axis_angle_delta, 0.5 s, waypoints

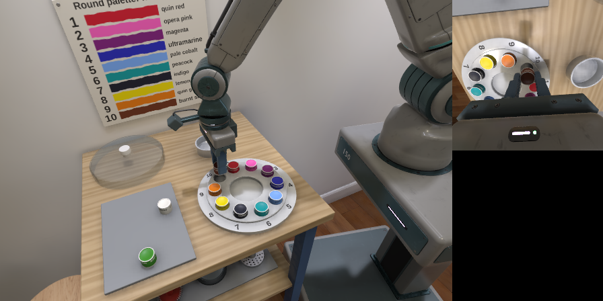R 501 -77 882, 1 0 -100, 24 -97 0, 29. Base. Camera 531 412 1317, -8 -78 -63, -99 15 -6

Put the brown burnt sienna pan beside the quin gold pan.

position: 0.2 0.2 -1.9; gripper: 2.6
base: 0.0 0.0 0.0
